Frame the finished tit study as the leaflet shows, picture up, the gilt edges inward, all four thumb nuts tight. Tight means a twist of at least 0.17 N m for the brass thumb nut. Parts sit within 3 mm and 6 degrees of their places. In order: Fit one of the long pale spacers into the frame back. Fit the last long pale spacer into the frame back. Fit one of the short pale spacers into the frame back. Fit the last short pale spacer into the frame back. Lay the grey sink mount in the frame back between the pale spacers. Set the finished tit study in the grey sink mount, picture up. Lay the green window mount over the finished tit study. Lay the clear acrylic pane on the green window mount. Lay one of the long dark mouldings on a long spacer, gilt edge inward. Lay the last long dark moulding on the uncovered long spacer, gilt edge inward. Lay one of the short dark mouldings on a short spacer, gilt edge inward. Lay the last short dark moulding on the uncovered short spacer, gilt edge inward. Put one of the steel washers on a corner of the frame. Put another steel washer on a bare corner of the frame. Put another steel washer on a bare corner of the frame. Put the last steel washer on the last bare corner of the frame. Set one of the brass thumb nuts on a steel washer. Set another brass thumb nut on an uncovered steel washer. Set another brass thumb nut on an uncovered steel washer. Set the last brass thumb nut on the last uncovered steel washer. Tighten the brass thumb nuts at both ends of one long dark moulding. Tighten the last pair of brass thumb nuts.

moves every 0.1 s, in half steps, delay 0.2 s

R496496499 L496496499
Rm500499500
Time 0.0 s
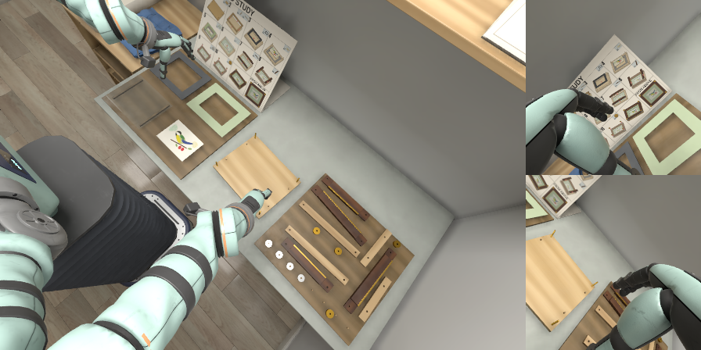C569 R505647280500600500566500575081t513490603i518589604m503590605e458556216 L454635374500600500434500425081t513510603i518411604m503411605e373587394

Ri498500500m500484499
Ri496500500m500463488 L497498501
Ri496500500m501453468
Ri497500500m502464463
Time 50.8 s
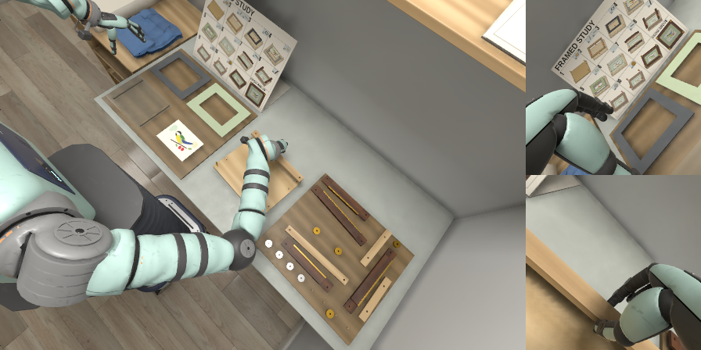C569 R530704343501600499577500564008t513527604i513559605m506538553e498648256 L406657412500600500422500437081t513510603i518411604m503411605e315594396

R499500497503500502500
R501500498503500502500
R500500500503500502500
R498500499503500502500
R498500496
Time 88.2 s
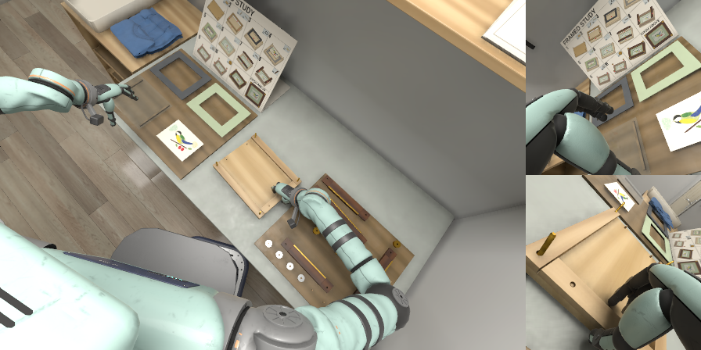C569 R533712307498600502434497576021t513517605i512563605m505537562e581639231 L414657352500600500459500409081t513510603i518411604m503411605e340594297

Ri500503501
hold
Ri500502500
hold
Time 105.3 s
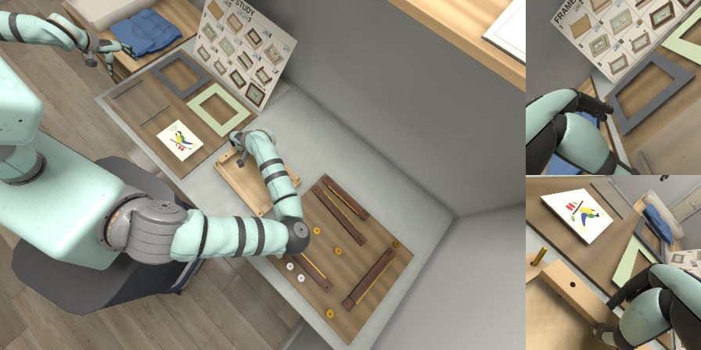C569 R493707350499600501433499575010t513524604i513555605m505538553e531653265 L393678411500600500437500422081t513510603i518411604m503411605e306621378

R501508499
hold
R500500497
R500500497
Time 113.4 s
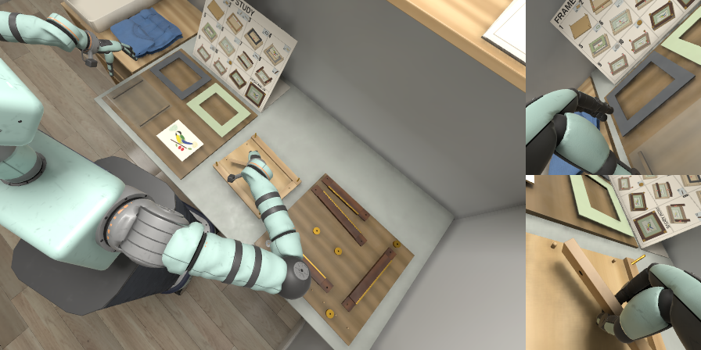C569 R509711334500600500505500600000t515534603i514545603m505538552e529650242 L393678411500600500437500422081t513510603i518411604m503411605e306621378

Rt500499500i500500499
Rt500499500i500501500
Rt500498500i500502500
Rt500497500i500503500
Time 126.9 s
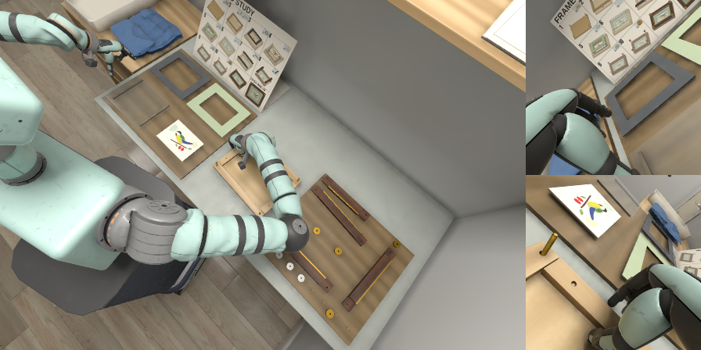C569 R494712350498600499432499573019t513517605i512562605m506536562e531654266 L393678411500600500437500422060t513511603i513412604m505464564e306622378

R497438506t499491500i500507500 L528534592489504485500
R490432515499506501500t500486500i500513500 L529536593491504487500
R473452542500528506500t500483500i500516500 L529536593491504487500
R455476569501550510500t500482499i500515500 L529534593491504484500
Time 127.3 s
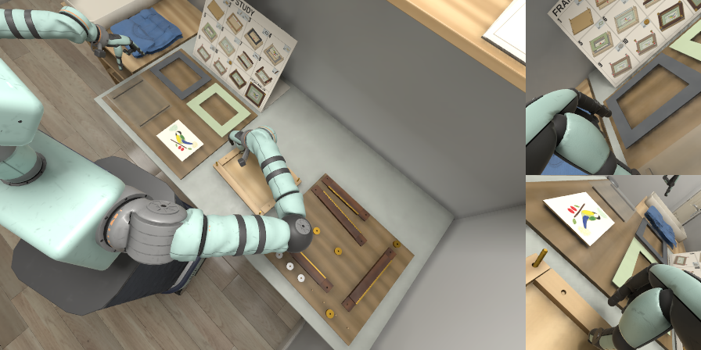C569 R493702351498600499432499574025t512513605i512566606m506536562e533647267 L399685427508599492435499424060t513511603i513412604m505464563e314631384

R446490583501558513500t500484498i500515498e476540569 L529534593492502486500
R443496589502560514500 L528536592492502486500
R445498590502560514500 L523542577493502487500
R443498589501560513500 L519544559496502490500
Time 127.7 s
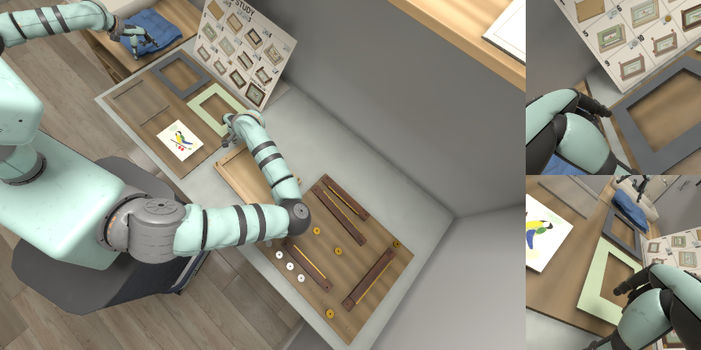C569 R482697369489599501468495595058t512492604i512588604m506536562e528654281 L406695450519596482432500426060t513511603i513412604m505464563e329643390

R443498586502560511500 L510528529
R442496587502562511500
R440496586502562511500
R442496587502560511500
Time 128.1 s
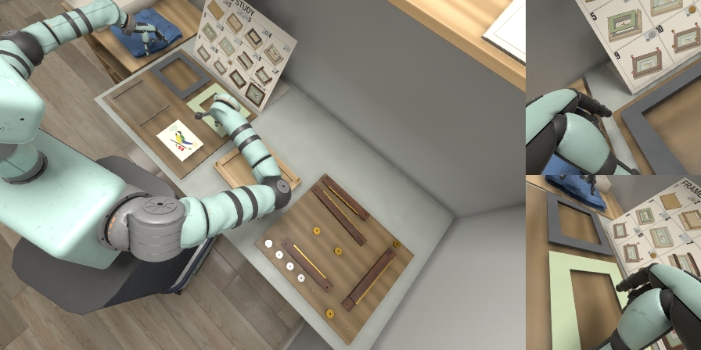C569 R470697389481598507513495599060t513490603i512589604m506536562e516663300 L409701458523595479432501427060t513511603i513412604m505464563e340649392

R443498589502560511500
R445502584501560510500
R451512570503550509500 L501496499
R461520552503538506500
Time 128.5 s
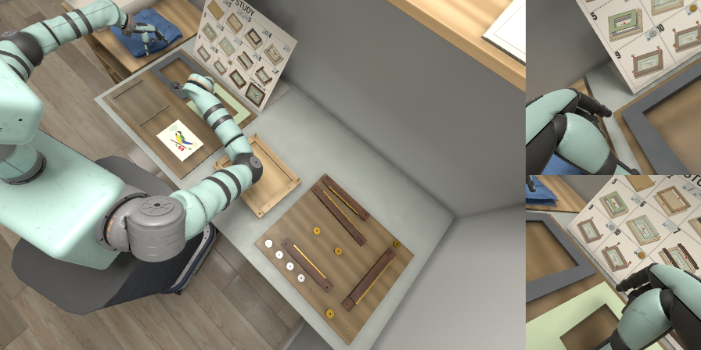C569 R457697409477596517555499583060t513490603i512589604m506536562e494666319 L409701458523595480432501427060t513511603i513412604m505464563e340649392

R481516526503522503500
R494506505
hold
L502496496
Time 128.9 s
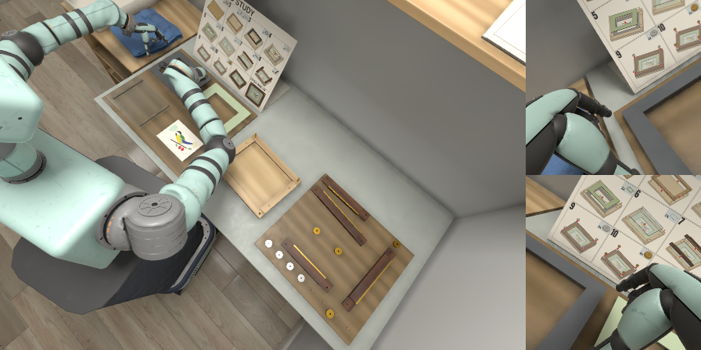C569 R452701417478595521569500572060t513490603i512589604m506536562e482665325 L409701458523595480432501427060t513511603i513412604m505464563e340648392

hold
hold
R499522499 L500522494
R499544499500502500500 L502544493
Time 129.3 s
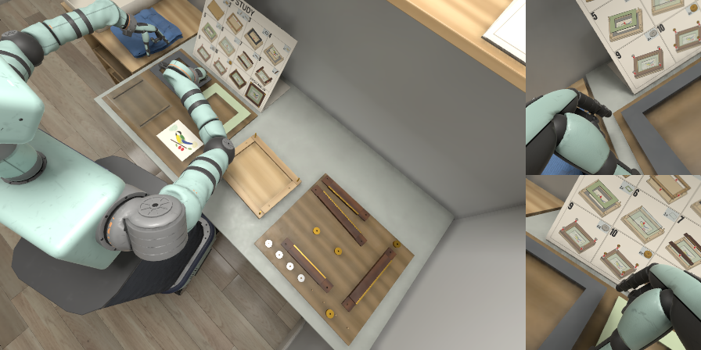C569 R452701417478595522569500572060t513490603i512589604m506536562e482665325 L409701458523595480432501427060t513511603i513412604m505464563e340649392

R501544499 L504544493
R501532499 L503532494
R499522499 L502520496
R497514497 L500512494
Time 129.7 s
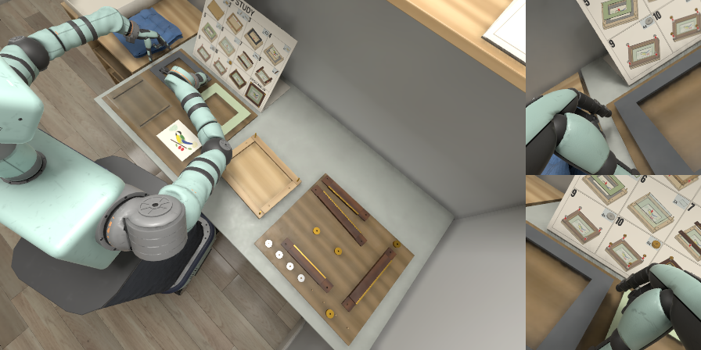C569 R452709417478595522570500571060t513490603i512589604m506536562e480667324 L410710457524595479432501427060t513511603i513412604m505464563e343654391

R499506499 L502508493
R497502500 L504504493
R494500503 L507498490
R494498503 L507496490
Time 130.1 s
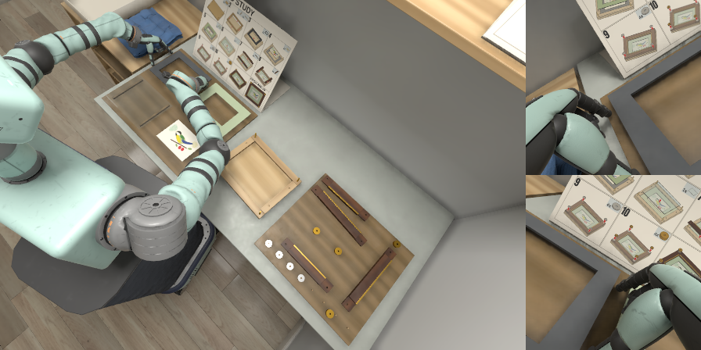C569 R451713418478595522570500571060t513490603i512589604m506536562e479668324 L410713457524595480432501427060t513511603i513412604m505464563e344655390

R496494501 L504494493
R497492500i501500500 L504492493
R497486500t503500500 L503486494t503500500
R499476499t504500500e504488507 L503476494i501498499
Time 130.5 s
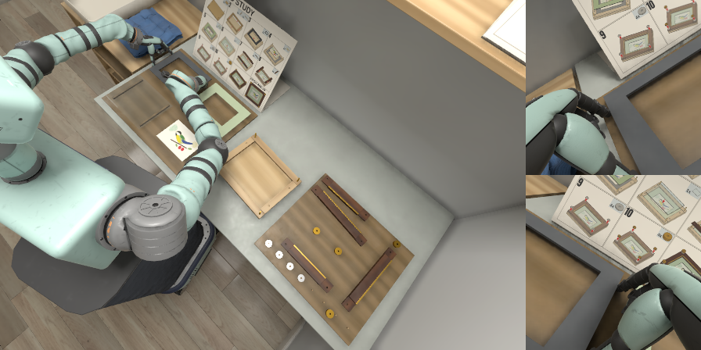C569 R451713419478595522570500571061t510489603i512589604m506536562e478667325 L411713456523595480432501427060t510511603i512412604m505464563e343655390

R499460496i502500500e508484509 L503458494t504500500
R497444497t505500501e508484509 L503444494t505500500
R499436499t505501501e505482511 L503436494i502497499
R499440499500500500500t506501500i502500500 L503440494t506500501i502496499
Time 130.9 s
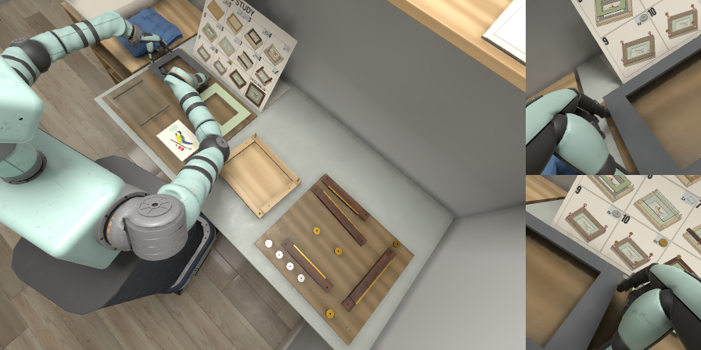C569 R450705419478595522570499571061t510489603i512589603m506536562e480665326 L411706456523595480432501427060t510511603i512413604m505464563e340651391

R499462499 L503460494
R497484497t507501500i503500500 L503482494t506500501i502496499
Rt506501500 L504492496t507500500
Rt505502501 Lt507500500
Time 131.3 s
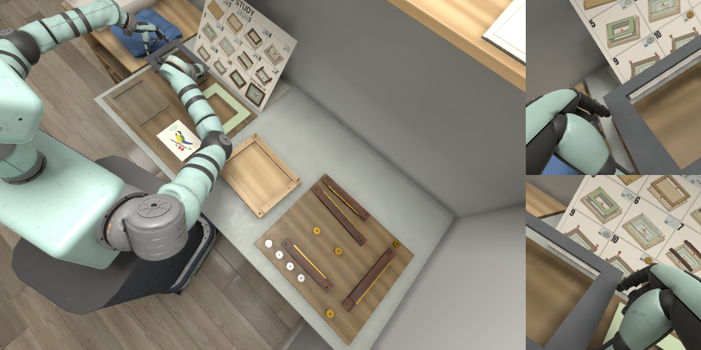C569 R451698419479595522570499572061t511489602i513589603m506536562e481663327 L411698456523595480432501427060t511510603i512411604m505464563e338647392

Rt504503501
Rt508503501i502497501 Lt507500500
R502496493t505503500i502495501 L509494489t508501500i502499500
R511496482t509502500i502494502 L518496478t509501500
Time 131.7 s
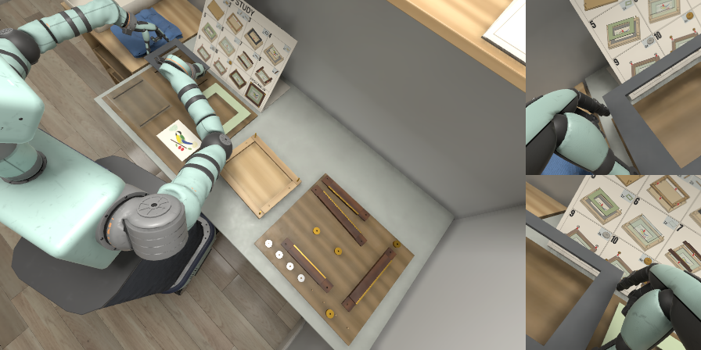C569 R451698419479595522570499572060t511491603i513590603m506536562e481663327 L411698456523595480432501427060t511510603i513410603m505464563e338647392

R520496465t504502500i501493502 L528496463500500500500t508501500
R531496449t506503500i501492503 L541494448
R540496438500502500500t501504501i501491503 L550494437499502499500t509500500i502499500
R543498435t504503500i502491502e550524454 L553496431t509500500
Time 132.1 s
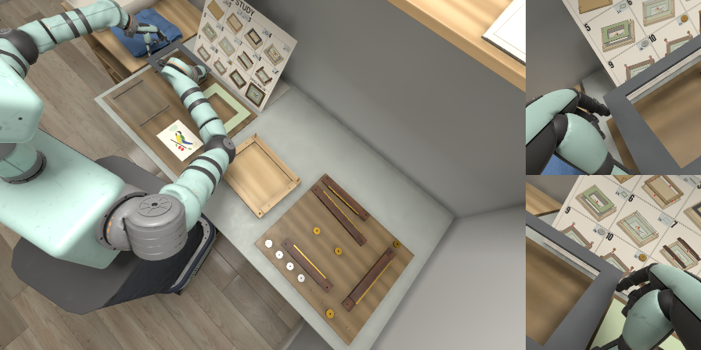C569 R455698412479595522570499571058t512490602i513586604m506536562e487667321 L416698450523595480431501427061t512511603i513410604m505464563e336647391

R543498435t503503500i502491502e548520452 L553496431
R542498434500502500500t506503501e546520449 L552496432i501500500
R542498434t505502501 L552494432500502500500t509499500e515496505
R543498435i503494501 L553494431
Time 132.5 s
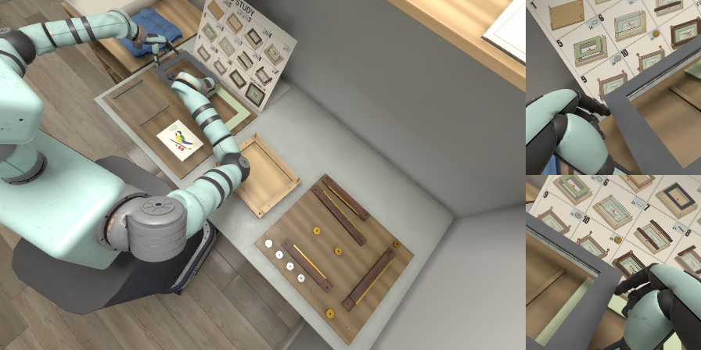C569 R465698398480595523571498570054t511492602i512581606m506536562e498673310 L426698436523595479431501428061t513512603i513411604m505464563e336647391

R543496435499500501500 L552496430t508498501
R543498435499502501500t502503500 L552498430499500499500t507498501
R542498436t506502500 L553496431499502499500t506498501
R542498436t505501500 L553496431i501499500
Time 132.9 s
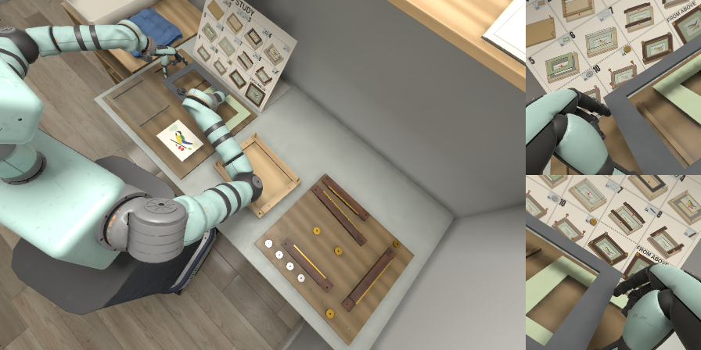C569 R476697384480595523572499570053t511492602i513580606m506536562e507676296 L436698422522595479430501429061t513511603i513411604m505464563e340647392

R540496435t506501500 L552496432t505498500
R542498434t505502501e538490435 L553494431t506498500
R543498435499502501500t505502501e538486432 L552494430499502499500i502499500
R543498435e533484430 L552496430
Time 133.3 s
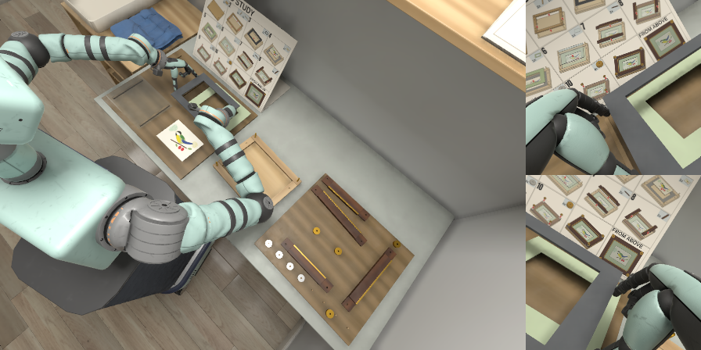C569 R485697370480595523572498569053t512492602i513580606m506536562e515675281 L447698409522595479429501429061t511511603i512411604m505464563e347651392

R540498435i502495501e528478427 L552498432t505498500
R540498435500502500500t505501500e527474426 L550496431t504498500i502500500
R542496436t504501500 L550494431500502500500t503498500
R542498436t505501500 L550496431t505498500
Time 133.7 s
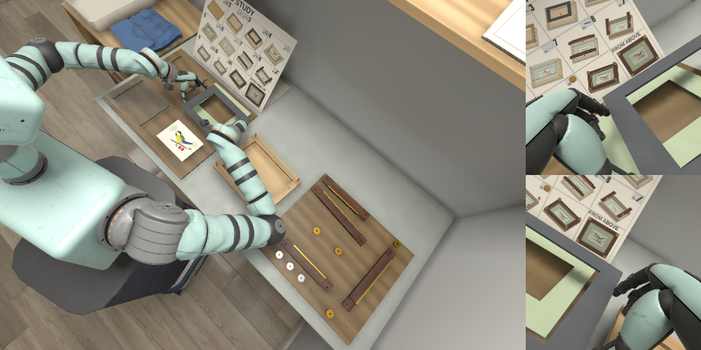C569 R494697358480595523573499568052t512493603i513580606m506536562e522671264 L456698397522595478429501430060t511510602i512410603m505464563e356655391

R542498436 L549496432
R539498436t505502500 L549496432499502499500t507498501i503501501
R540496435500502500500 L549496432
R542496436 L548496431i503502501
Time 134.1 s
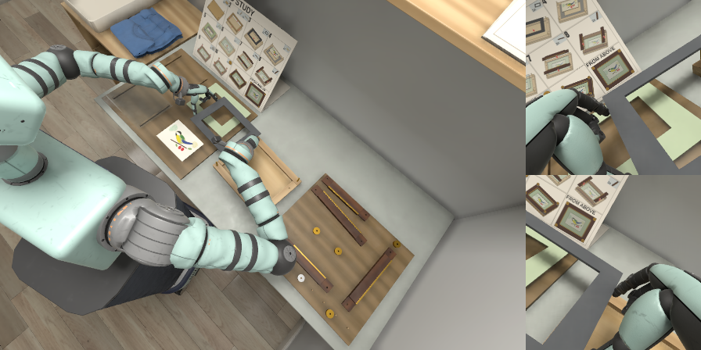C569 R504698344480595523574499568052t513493603i513579606m506536562e525662246 L466698383521595478428500431060t510509602i512410603m505464563e368658389

R540498438t505501501 L548496431t507497501
R542498436500502500500 L549496432500502500500i503502501e563506477
R540496435 L549496432t507497500e563502474
R539496436t504502500 L549496432500502497500i503502501e562504470
